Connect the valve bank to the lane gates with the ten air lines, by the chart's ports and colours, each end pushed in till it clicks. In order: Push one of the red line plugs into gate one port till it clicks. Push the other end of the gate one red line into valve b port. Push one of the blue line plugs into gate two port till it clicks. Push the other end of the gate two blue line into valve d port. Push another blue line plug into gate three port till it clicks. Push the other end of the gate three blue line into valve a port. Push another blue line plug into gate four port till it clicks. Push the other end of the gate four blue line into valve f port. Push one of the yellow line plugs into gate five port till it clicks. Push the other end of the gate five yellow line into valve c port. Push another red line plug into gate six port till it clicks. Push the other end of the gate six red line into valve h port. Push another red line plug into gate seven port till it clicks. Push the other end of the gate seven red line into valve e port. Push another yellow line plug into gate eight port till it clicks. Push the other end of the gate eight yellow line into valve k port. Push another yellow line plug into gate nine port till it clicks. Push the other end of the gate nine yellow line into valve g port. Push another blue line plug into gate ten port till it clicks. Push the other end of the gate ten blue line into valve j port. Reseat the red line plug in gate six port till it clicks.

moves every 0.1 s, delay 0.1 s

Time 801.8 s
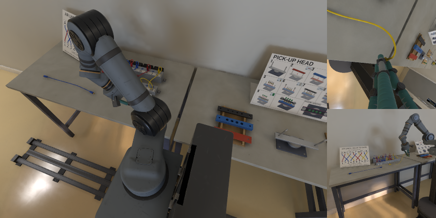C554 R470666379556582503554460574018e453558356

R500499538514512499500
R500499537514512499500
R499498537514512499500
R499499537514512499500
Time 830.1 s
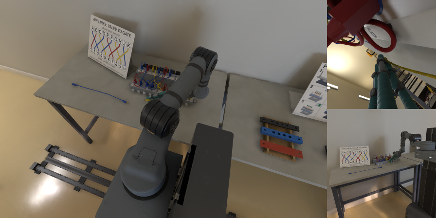C555 R480684400409539511539592495018e539599379

hold
R500500499
R501495500500500498500
R502482503500499493500
R503472506500498487500
R505471509500497484500
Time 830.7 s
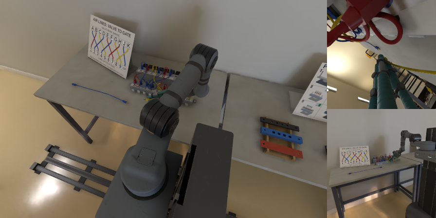C555 R481679400412546511546589496018e534586378

R508475512500496483500
R511478515500496482500
R512480517500496482500
R514483518500496482500
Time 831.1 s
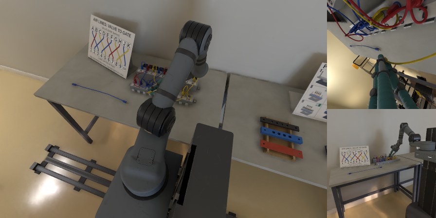C555 R485668406427568507568573499018e521567373

R516485520501496482500
R517486522501497482500
R518488523501497482500
R519490524500497482500
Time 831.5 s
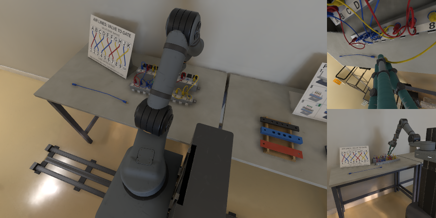C554 R493661415449586504586551503018e511560371

R520492525500497481500
R520494525501497481500
R520496524501497481500
R520499524501497481500
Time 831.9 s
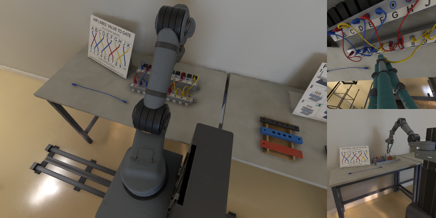C555 R502657426474597503596526507018e504562374

R519501523501497481500
R518503522501497481500
R516505521501496481500
R516507519500496481500
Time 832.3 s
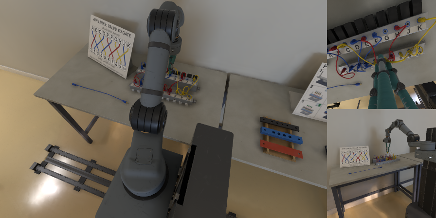C554 R510657436502600503599498512018e497567380

R514510516500497481500
R512513514501497481500
R510515512501496482500
R508519509500497488500
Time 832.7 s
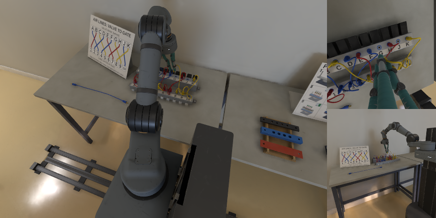C555 R516661444529596505594471516018e488574385

R507520506500499493500
R505513503
hold
hold
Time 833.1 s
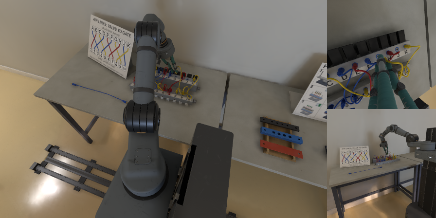C555 R518667446538592505591462518018e486578387

hold
hold
hold
R500501499
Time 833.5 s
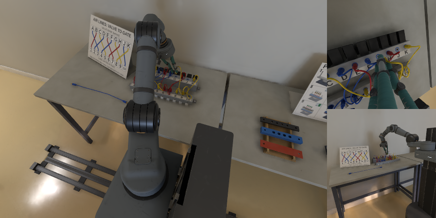C555 R518667446537593505591462518018e487578387

hold
hold
hold
hold
R500506501499500500500
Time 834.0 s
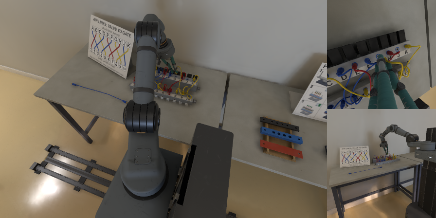C555 R518668446537593505591462518018e487578388

R500511501498500501500
R500511501
R500508501
R500506500
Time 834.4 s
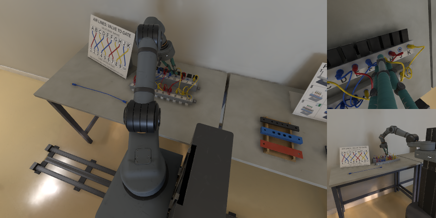C555 R518672446537593503591463518018e487582389

R500506500
R500507500
R500507500
hold
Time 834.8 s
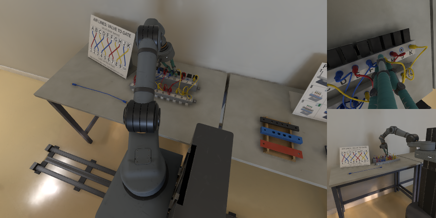C554 R518674447537593504591463518018e487583390

hold
hold
R501502500500500501510
R501501500499500507504
R502499500498500514500
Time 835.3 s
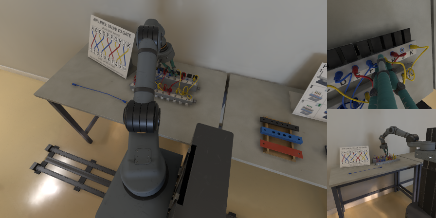C554 R518674446535594504592465519020e489583390

R505498501498500517500
R506500501498499517500
R506501502498499517500
R505501502499500516500
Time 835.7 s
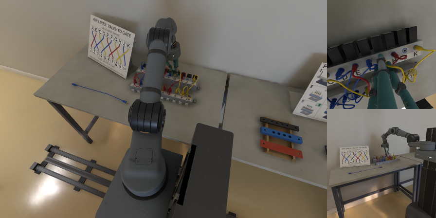C554 R520674446512599500597488520022e502588391

R503501501500500511500
hold
hold
R500499501500500500478
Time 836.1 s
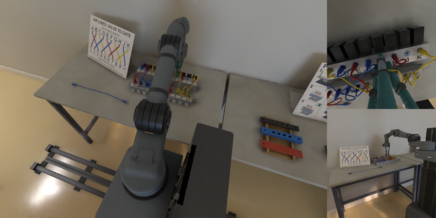C554 R521675447500600500598500520022e507592391

hold
R501500500
hold
hold
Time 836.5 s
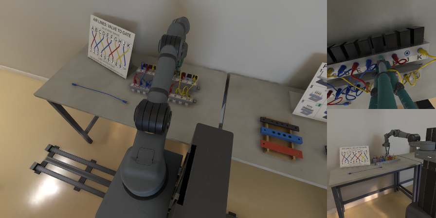C554 R522674447500600500598500520013e507592391

hold
R500501500
R500504500
R500507500
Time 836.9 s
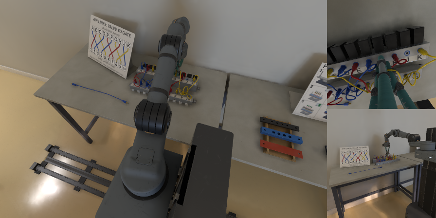C554 R522675447500600500598500520012e508592391

R500511500
R500513500
R500514500
R500513500
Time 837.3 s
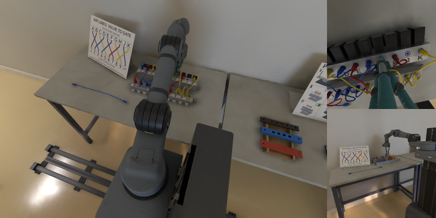C554 R522676447500600500598500520012e508593391

R500512500
hold
R500507500
R500503500
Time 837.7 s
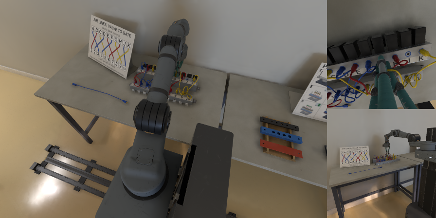C554 R522676448500600501598500520012e508592392

R500501500
R500499500
hold
hold
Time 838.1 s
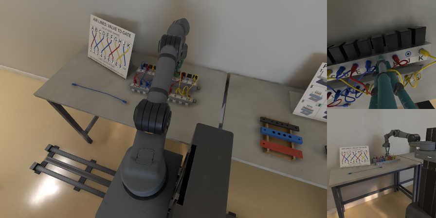C555 R522676447500600500598500520012e507592391

hold
hold
R499498500
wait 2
R499498500500500500515
hold
R500499500
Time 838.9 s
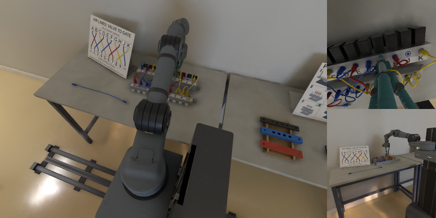C554 R521676447500600500598500520020e507592391

hold
hold
hold
R500493499502500499503
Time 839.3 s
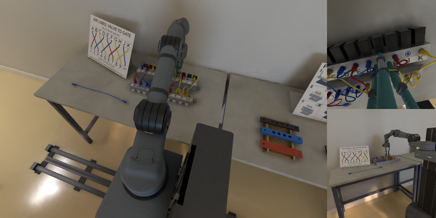C554 R522676447500600500598500520027e507593391

R499480497505500498500
R498468495508500498500
R498461494510500497500
R499461494510500496500e491452472
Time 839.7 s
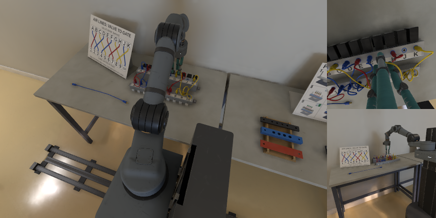C554 R521663445503599511598494520030e504573383

R498464496511500496500
R500474498508500497500
R499488498503500499500
hold
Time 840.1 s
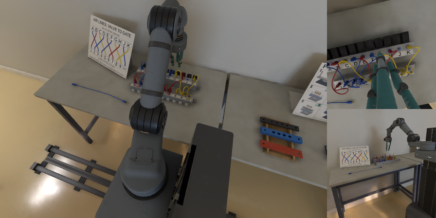C554 R521652444508597524597488518030e501560374

hold
hold
hold
hold
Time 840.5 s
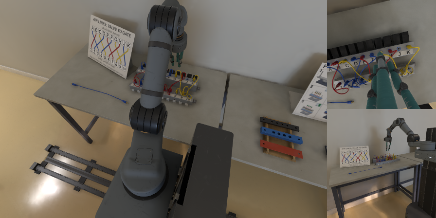C554 R521652444508597523598488519030e501560374

hold
R500501500
hold
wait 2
B503499500
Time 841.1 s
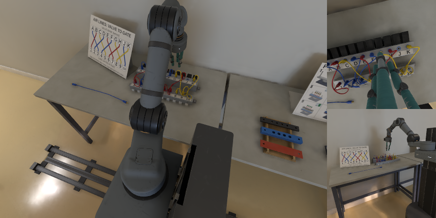C554 R520652444508597523598488519030e501561374

B512499500
B525501500
B538500500
B548499500
